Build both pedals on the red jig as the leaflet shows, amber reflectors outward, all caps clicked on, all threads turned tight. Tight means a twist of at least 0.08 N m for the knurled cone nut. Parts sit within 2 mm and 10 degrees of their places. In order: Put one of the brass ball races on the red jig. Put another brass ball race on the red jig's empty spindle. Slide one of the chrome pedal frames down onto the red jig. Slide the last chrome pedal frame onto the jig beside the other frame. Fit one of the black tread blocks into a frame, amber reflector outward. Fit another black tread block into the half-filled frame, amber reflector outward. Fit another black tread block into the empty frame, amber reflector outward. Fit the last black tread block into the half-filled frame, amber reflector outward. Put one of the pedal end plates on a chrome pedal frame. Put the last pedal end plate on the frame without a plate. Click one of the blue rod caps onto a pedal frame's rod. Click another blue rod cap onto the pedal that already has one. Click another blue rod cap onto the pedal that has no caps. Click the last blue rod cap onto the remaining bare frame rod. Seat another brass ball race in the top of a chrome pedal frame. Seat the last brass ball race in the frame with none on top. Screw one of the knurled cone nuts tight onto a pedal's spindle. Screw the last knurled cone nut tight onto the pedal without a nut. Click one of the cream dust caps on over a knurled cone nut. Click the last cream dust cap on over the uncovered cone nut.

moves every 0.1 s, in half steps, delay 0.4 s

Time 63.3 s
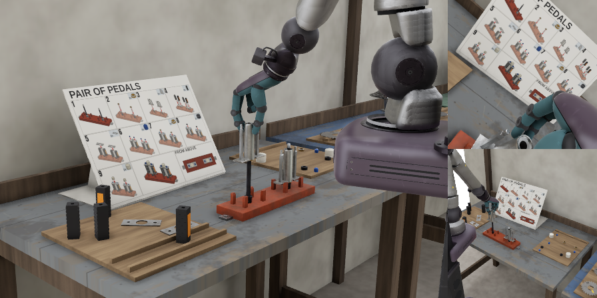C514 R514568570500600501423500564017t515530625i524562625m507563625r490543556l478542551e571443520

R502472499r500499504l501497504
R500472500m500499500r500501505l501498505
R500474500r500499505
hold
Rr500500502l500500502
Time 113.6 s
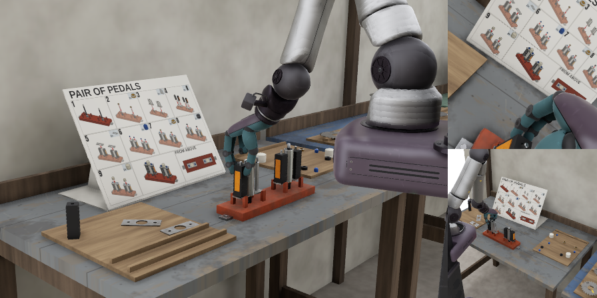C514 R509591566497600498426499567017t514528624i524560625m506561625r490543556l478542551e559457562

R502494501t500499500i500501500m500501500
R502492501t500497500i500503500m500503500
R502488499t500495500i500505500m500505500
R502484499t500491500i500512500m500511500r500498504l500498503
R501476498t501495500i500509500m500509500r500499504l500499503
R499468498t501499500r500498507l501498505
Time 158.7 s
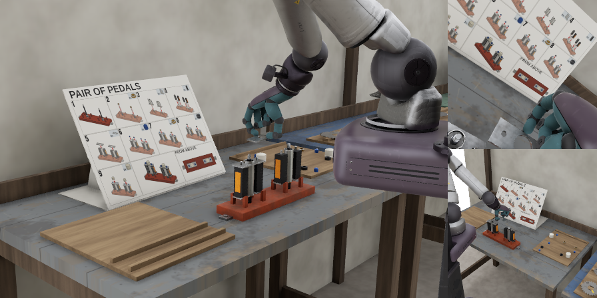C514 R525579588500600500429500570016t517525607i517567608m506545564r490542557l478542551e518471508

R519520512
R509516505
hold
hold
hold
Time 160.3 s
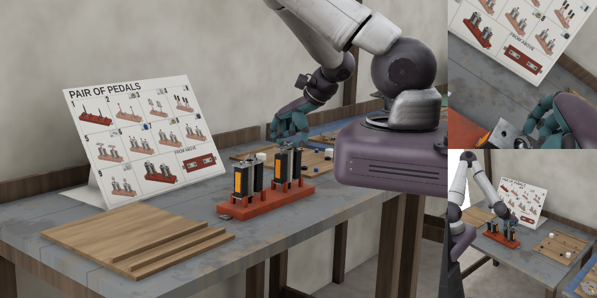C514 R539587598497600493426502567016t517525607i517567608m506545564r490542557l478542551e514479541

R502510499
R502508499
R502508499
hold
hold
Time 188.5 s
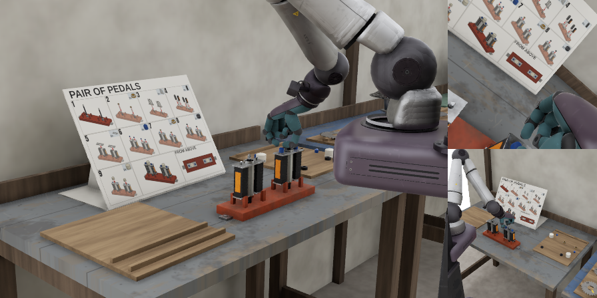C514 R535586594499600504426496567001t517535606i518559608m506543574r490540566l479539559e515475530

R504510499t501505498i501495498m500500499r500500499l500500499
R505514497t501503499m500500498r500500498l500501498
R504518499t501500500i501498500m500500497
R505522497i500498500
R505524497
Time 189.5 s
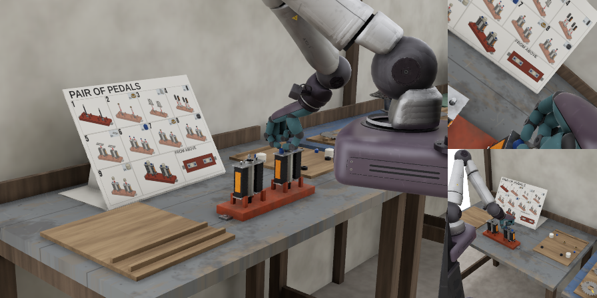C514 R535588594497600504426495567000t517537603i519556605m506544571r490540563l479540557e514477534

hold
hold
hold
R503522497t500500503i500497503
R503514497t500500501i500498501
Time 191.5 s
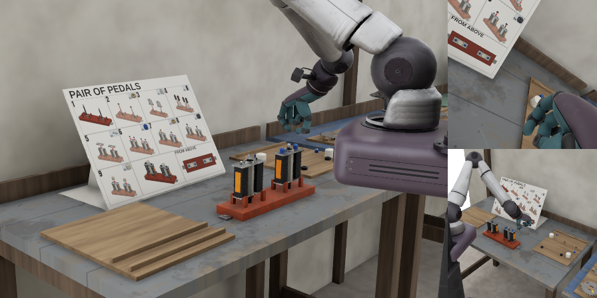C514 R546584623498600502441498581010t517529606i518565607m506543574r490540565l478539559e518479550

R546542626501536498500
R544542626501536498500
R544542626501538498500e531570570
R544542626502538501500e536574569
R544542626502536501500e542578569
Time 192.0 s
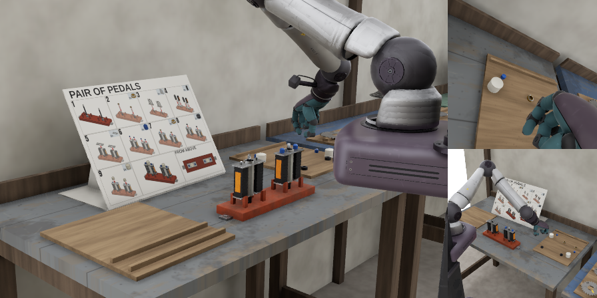C514 R556592650499600501464499593011t517528607i518566608m506543574r490540566l479539560e521491568

R544540626500534500500e549582567
R543540623500530500500e556588565
R540536612500522500500e560586557
R534532598502514501500e560580549
R525522572502508501500
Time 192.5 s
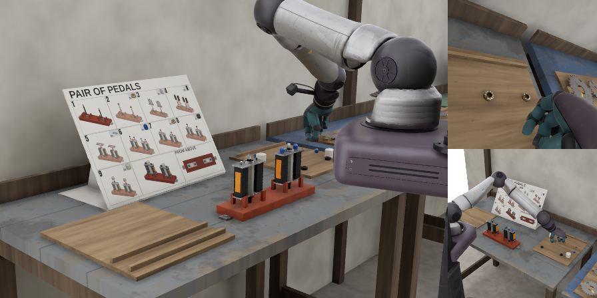C514 R565601677500600500489500599012t517528607i518566608m506543574r490540566l479539560e529505584

R517516549
R510508530502502499500
R507506519
hold
hold
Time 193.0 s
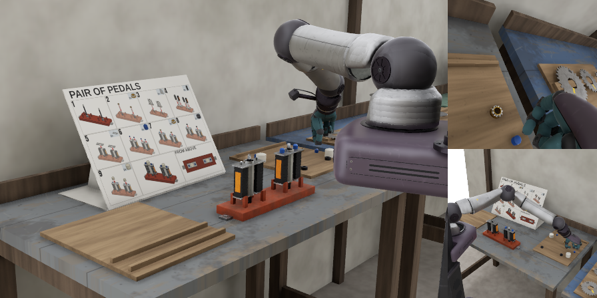C514 R573608698499600499503501600012t517528607i518566608m506543574r490540566l479539560e541522596

hold
hold
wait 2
R501496496
R499496496
hold
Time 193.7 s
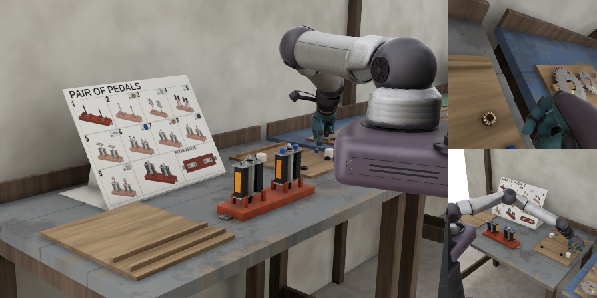C514 R574610702500600500503500600012t517528607i518566608m506543574r490540566l479539560e544526598

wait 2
R503512497
R503524497
R503534497
R501532496
R501524496
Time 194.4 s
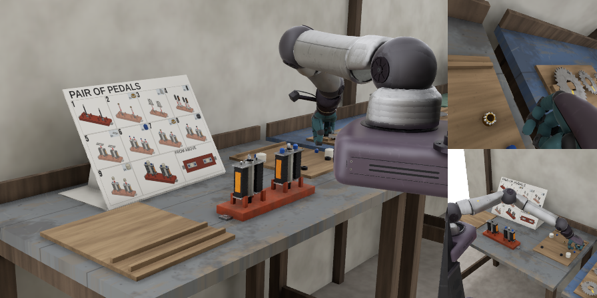C514 R573609702500600500503500600012t517528607i518566608m506543574r490540566l479539560e544526598

R501516496
R501508498
hold
hold
hold
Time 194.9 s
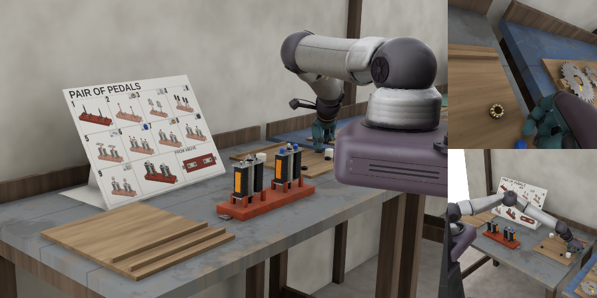C514 R574616701500600500503500600012t517528607i518566608m506543574r490540566l479539560e545529598

R501498498t500505500i500495500
R501496498
hold
Ri500495500
Rt500502500i500495500
hold
Ri500499500
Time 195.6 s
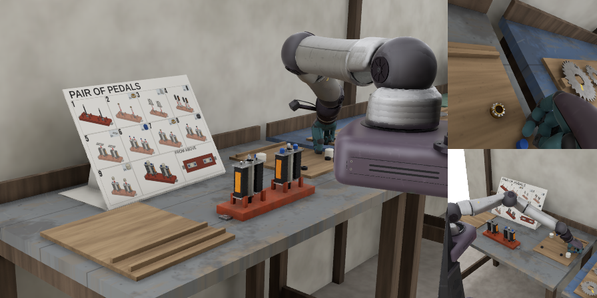C514 R574616701500600500503500600007t517531607i518562608m506543574r490540566l479539560e546529599

R501496498t501501498i501498498r500500499l500500499
R501488498t501503497i501496497m500500497r500500497l500500498
R499480496t501505497i501494497l500500497
R491468487t500504498m500500497r500500497
R481462473t500505498i501494498m500500497r499500497l501500497e465472483
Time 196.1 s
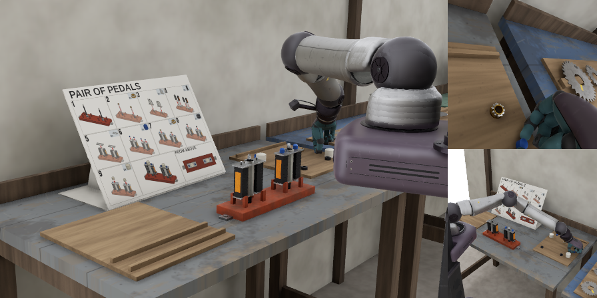C514 R574616701500600500503500600002t517533607i518558608m506543574r490540566l479539560e546529599

R460456453500496500500m500500497
R441454430500492500500m500500497r500500497l501501498
R426456411500488500500i501494497m500500497r500501497l500500498
R420460397500482500500e422424431
R420462391500476500500m500500497r500501497l500500498e430426427
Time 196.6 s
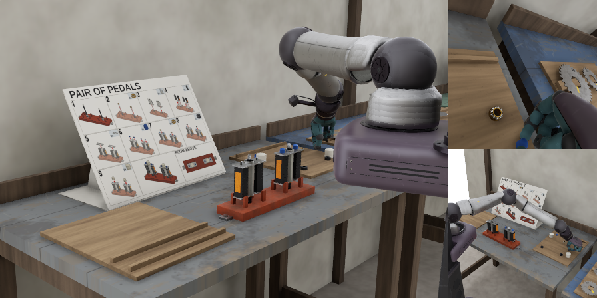C514 R572612700500600500503500600001t518534606i519557607m506544570r490540562l479539556e543526597

R421466387498472499500e439430425
R423466385498470499500e446432423
R426468382498470501500m500501498r499501499l500501499e451436421
R431470381499470502500e454440417
R434470378500470500500e460444417
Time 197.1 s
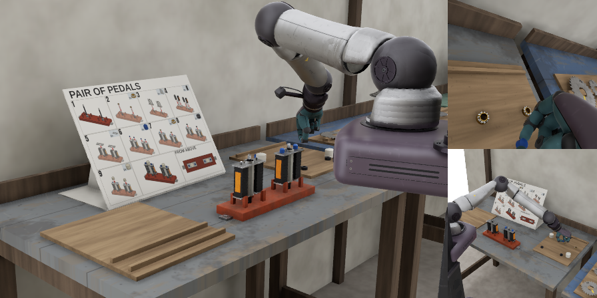C514 R560604685500600501495499600001t518534606i519557608m506544566r490541559l479539554e528511585

R436472377500468500500m500501499r500501499l500501499e465446414
R441472376498468499500e470448412
R446474373498470499500
R450474373498470499500
R453474369499470502500
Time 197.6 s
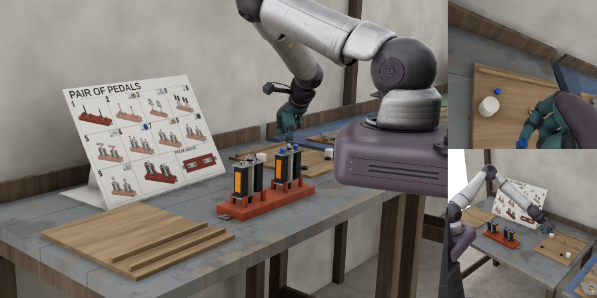C514 R542597658500600501472499596001t518534606i519557608m506545563r490542557l478541552e517498568

R456476368499470502500
R460476367499470502500
R465476366498468499500e502454402
R469478366498470499500
R473480365498470499500
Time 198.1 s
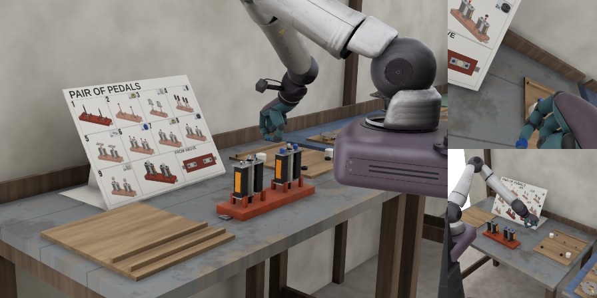C514 R531591632500600501452500588001t518534606i519557608m506545562r490543556l478542551e512487549

R478482364498474499500
R481482367500478500500
R486486379500484500500
R491492395
R494500421
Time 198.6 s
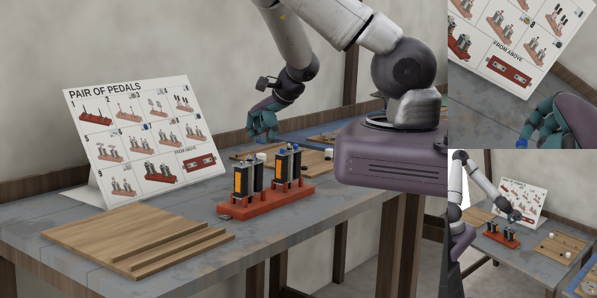C514 R523586604500600501434499575001t518534606i519557608m506545562r490543556l478542551e513477528

R497506447498498499500
R500510471
R501510488
R503508497
hold
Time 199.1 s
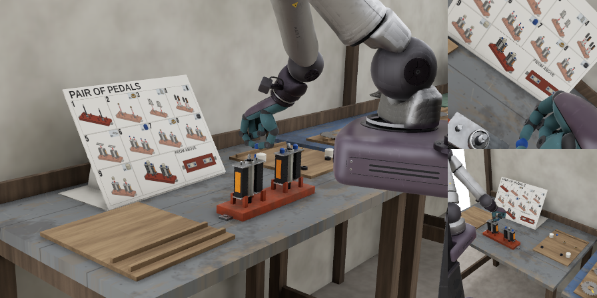C514 R519584579500600501426499567001t518534606i519557608m506545562r490543556l478542551e520469507

hold
R504500501499500502500
hold
hold
hold
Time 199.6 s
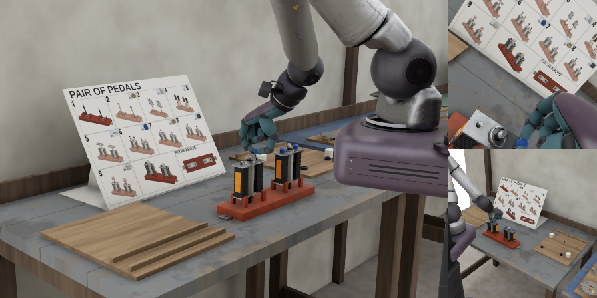C514 R519586576500600500426500567001t518534606i519557608m506545562r490543556l478542551e519470504

R501502502504500501500
R503504505508500502500
R503506505
R503506505506500502500
R501506502
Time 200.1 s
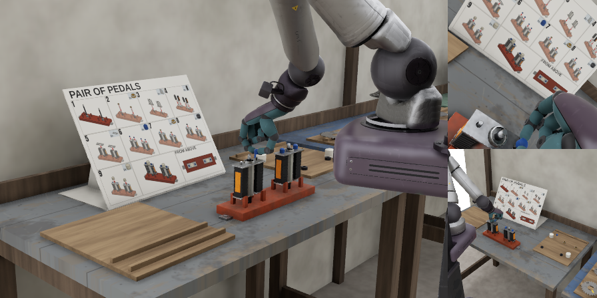C514 R519586576500600500426500567001t518534606i519557608m506545562r490543556l478542551e519470505

R501508502t500505499i501493496
R502508501
R504508501
R504506501
R502506501
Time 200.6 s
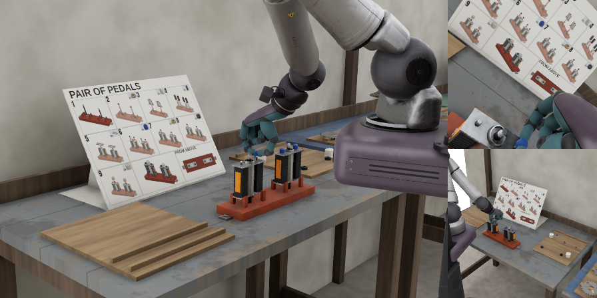C514 R519587576499600504426496567001t518534606i519557608m506545562r490543556l478542551e516474503

R502504501
R502504501
hold
hold
hold
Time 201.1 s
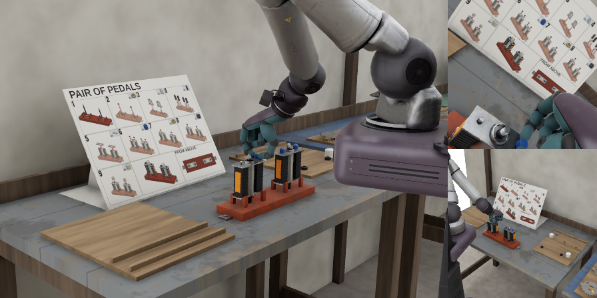C514 R519589577499600504426496567002t517534607i519556608m506545562r490543556l478542551e514477504

R502498501t500503499i500497498
R502496501t500500501i500499500
R502492501t500498500i500502500
R504488501t500495501i499504500
R504484501t500495499i499505499
R504482501t500497500i499505500m500500501
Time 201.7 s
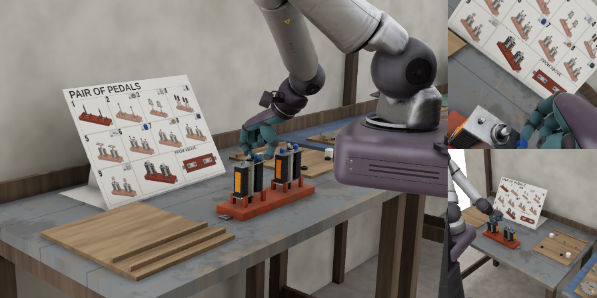C514 R519589577499600504426496567002t517534607i519556607m506545562r490543556l478542551e514477504

R502486501t500501499m500499505r500498503l500499501
Rm500499506r500498506l501498505
Ri500501500m500500506r500499505l500499504
Rm500500506r500500503l500499503
Rm500499505r500500502l501498503
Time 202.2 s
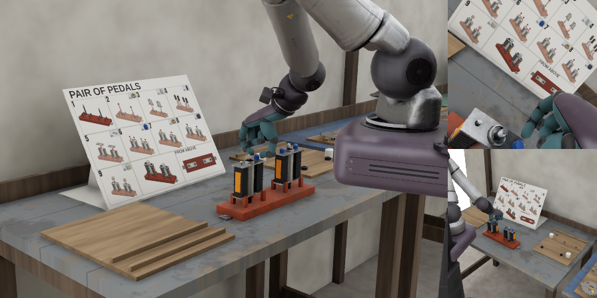C514 R519587577499600504426496567009t517529607i518561607m506545562r490543556l478542551e516474503

Rm500500502r500500502
Rm500500502r500500502l501499503
Rm500500502r500500502
R503500503r500500502
R505500504r500500502l500501501
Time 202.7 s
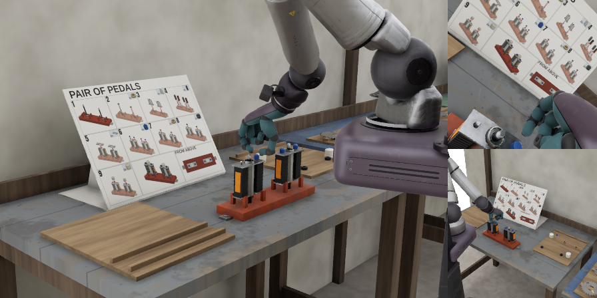C514 R519586577499600504426496567008t517530606i518564608m506544572r490541562l478539556e517473503

hold
R504500501r500499501l500501501
hold
hold
R502500499t500505500i500495500
R501500498498500501500
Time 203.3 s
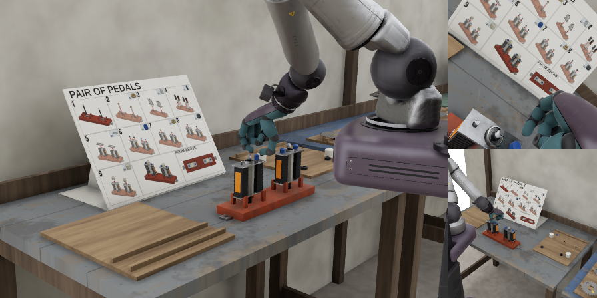C514 R519586577499600504426496567008t517530606i518564608m507544574r490541566l479539559e517474503

R501500496
R501500498495500503500i500496500
R502502499498500501500t500501500
R502504499t500497500i500499500
R504508499t501505497i501493496m500500499r500500499l500500499
R504510499t500503500i500499500m499500500r500501500l501500500
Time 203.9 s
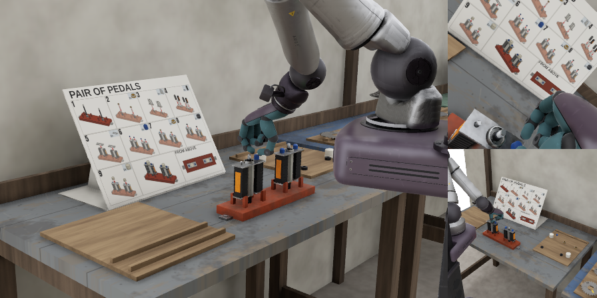C514 R519586576498600503426496567002t517535606i518559608m507544574r490540566l479539560e517473504

R504512499t501505498i501495498m500500499r500500499l500500499
R504516499t500502499i500497499m500500498r500500498l500500498
R504520499
R505522497m500500498r500501498
R505526497
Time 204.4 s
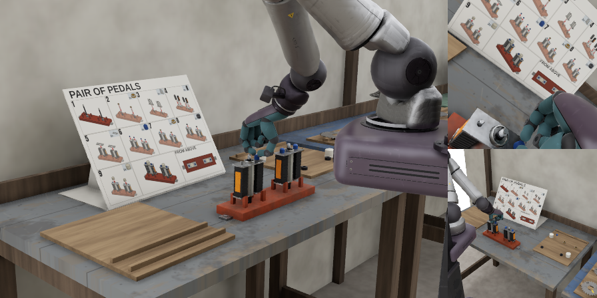C514 R519587576498600503426497567000t517536606i519556607m506544574r490540566l479539559e516474504

R506528495
R506532495
R506534495
R505534497
Ri500495503
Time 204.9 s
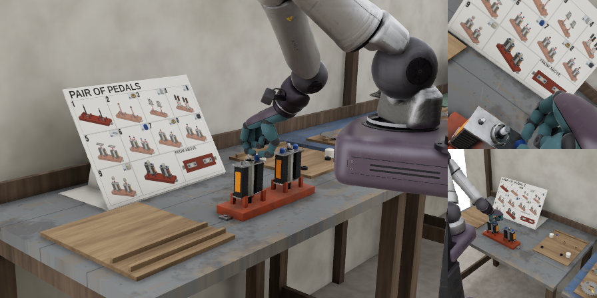C514 R519588576497600503426496567000t518536603i519558604m506544571r490541563l478539557e514476505

hold
hold
R503524497t500500502i500497502
R503516497t500500501i500499500
R503506497t500498500i500501500
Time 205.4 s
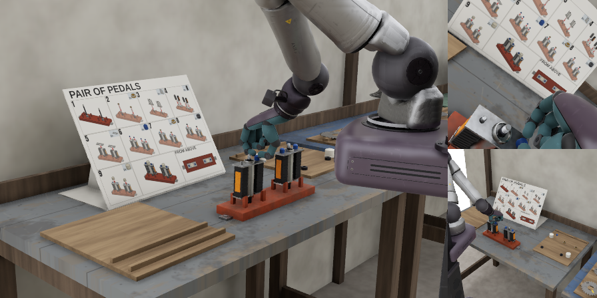C514 R520589576496600503426495567000t518537601i519559603m506544571r490541563l478539557e513477505

R504494499t500496501i500502501
R503480509
R504470528500502500500e526464518
R506472562500510500500t500497502i499501502m500500501r500500501l500500501
R509484597500518500500t500496503i499502503m500500502r500500502
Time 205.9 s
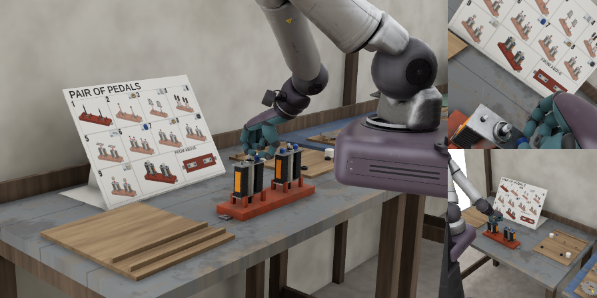C514 R520589576497600503426496567000t518536601i519560602m506544571r490541563l478539557e514477505

R509500624500534500500t500496503i499503503l500500502
R509510638498546499500t500497503i499503503m500500502l501500501
R510516643498556499500r500499501l501500501
R510520643500560500500
R510522641500564500500
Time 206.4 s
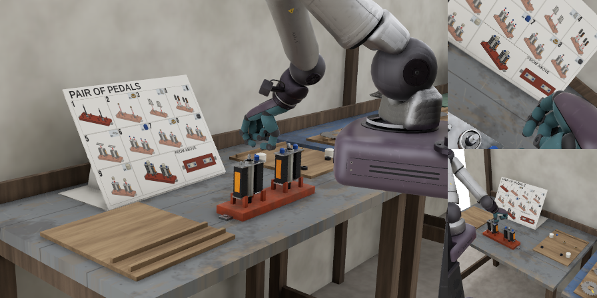C514 R521585586498600502430497571008t518530604i518563605m506544573r490541564l478539558e517472510

R509524638500564500500e503516595
R508526634500562500500e524502607
R508528628500560500500e554482627
R507524611500552500500e597460644
R504514593502542501500e626454646
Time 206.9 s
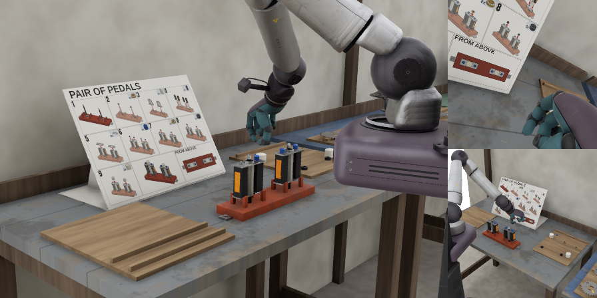C514 R522589613499600501460498592011t518528606i517565608m506544574r490540566l479539559e512478528

R504506578502532501500
R503504568502530499500
R504510570500532500500
R502520590500542500500
R506528614499552502500
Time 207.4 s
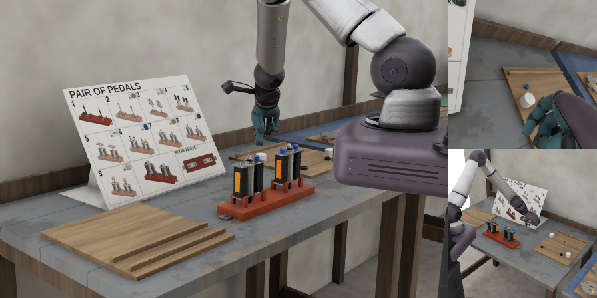C514 R523595638500600500500500600011t518528606i517565608m506544574r490540566l479539559e526474556

R507536629499556502500
R510540628498552501500
R510542614498540501500
R508540594500528500500
R505534566
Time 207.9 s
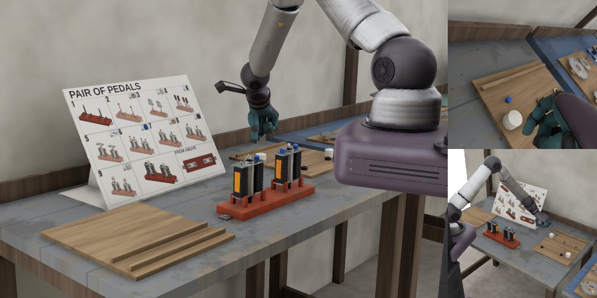C514 R524597656500600501527499596011t518528606i517565608m506544574r490540566l479539559e541478577

R502526542502506501500
R502520521502502501500
R502514509
hold
hold
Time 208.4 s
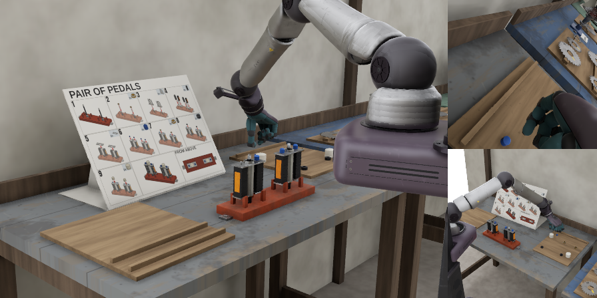C514 R525606679500600499552501585011t518528606i517565608m506544574r490540566l479539559e545499592

hold
R501498498
hold
R501502498
R501514498
R501526498
R501532498
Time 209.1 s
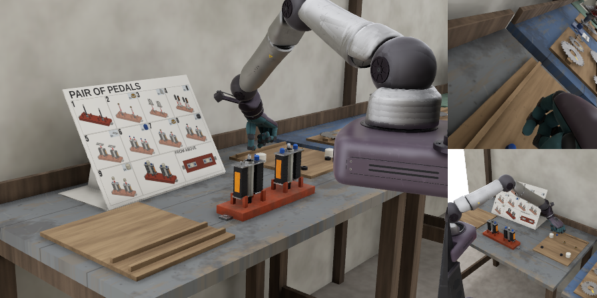C514 R525609682500600500553500585011t518528606i517565608m506544574r490540566l479539559e546504594

R501530498
R501522498
R501514498
hold
hold
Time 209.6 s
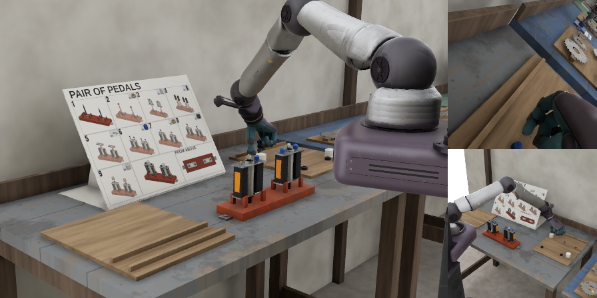C514 R525614682500600500553500585011t518528606i517565608m506544574r490540566l479539559e545507595

hold
Rt500505500i501495500
R501498498
hold
Ri500496501
Rt500501500i500496501
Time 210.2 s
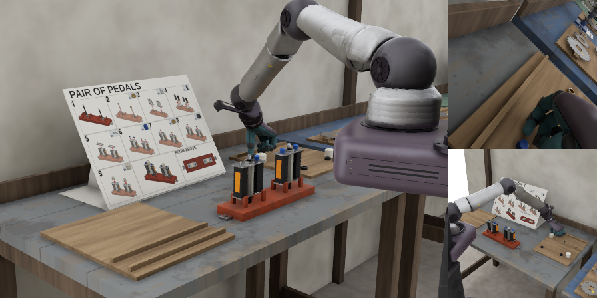C514 R525616683500600500553500585011t518528606i518565607m506544574r490540566l479539559e545509595

Rt500502500i500495500
R501498496i500497500
Rt500501499i500498499
R501490496t501503497i501497497m500500497r500501498l500500498
R501480498t501505497i501495497r500500497e495488494
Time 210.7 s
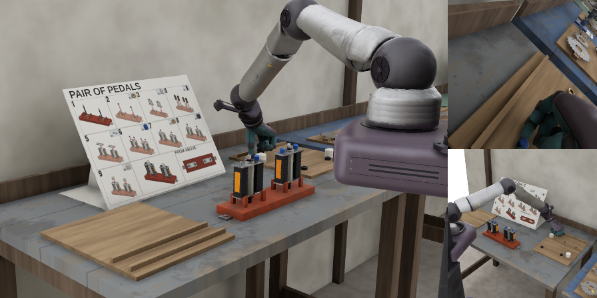C514 R525616683500600500553500585003t518533607i518558608m506544574r490540566l479539559e545509595

R501464496m500500497l501500497
R501450490502498501500t500505498i501494498m500500497r500500497
R496430470502494501500t500506498m500500497r500500497l501501497
R495418446500488500500m500500497r500500497
R490414420500478500500i501494497m500500497r500500497l500500498
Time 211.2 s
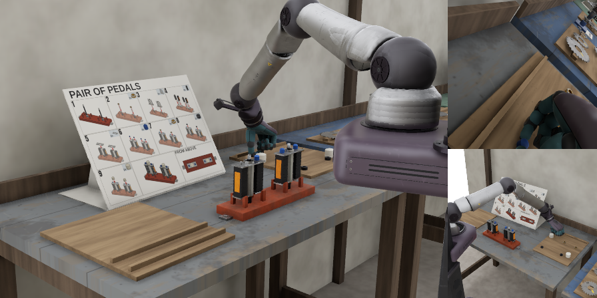C514 R525615682500600500553500585001t518534605i519557607m507544571r490540564l479539558e545508595

R490422401500468500500m500500497r500500497l500500498e502380432
R487434388500460500500e500386423
R487444381498456499500m500500497r500501498l500501498e501398421
R486454379498454499500
R486460379498454499500
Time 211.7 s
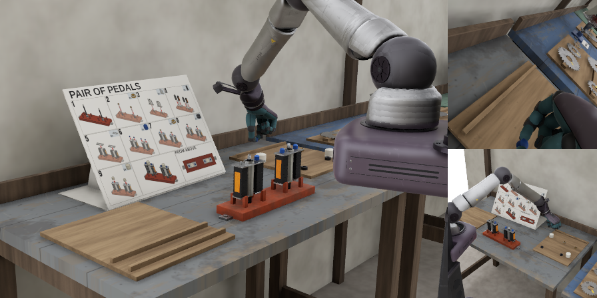C514 R524600673500600501546500589001t518534606i519557608m507544567r491540559l479540554e545493589

R486466379500452500500m500501499r499501499l500501499
R485470381500454500500
R488478394498458499500
R489482409498466499500r500502499e473468421
R494486421498470499500e483474437
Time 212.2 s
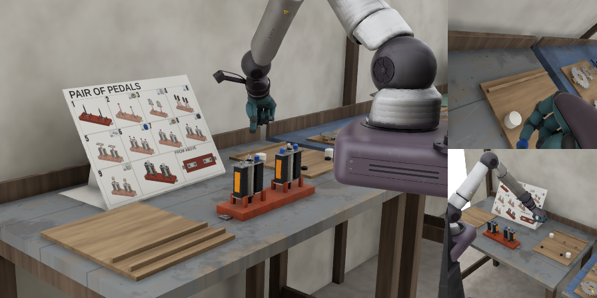C514 R521589649500600501515499599001t518534606i519557608m507544564r491541557l479541552e545471572

R494488415498468499500e528466462
R492486400498462499500e576456489
R489482388499456502500e597454497
R485480381499452502500e592458492
R484480378499452502500
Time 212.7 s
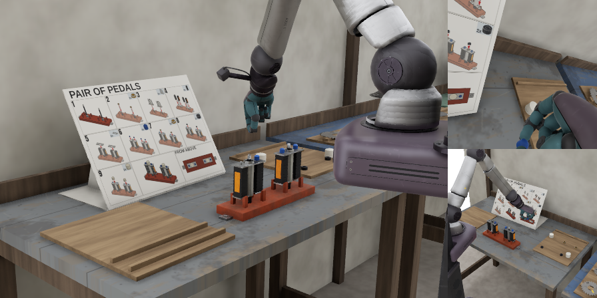C514 R518585629500600501487500599001t518534606i519557608m507545563r490543556l478542551e541461555

R484482378500452500500
R485486376500452500500
R485488375500452500500
R486494373500456500500
R484498370500462500500
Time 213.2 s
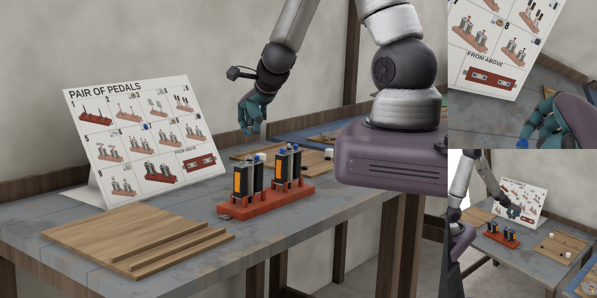C514 R515581605500600500457500590001t518534606i519557608m507545563r490543556l478542551e558453553

R486508379499470502500
R488516394498478501500
R492524422
R495526453
R499526477500498500500
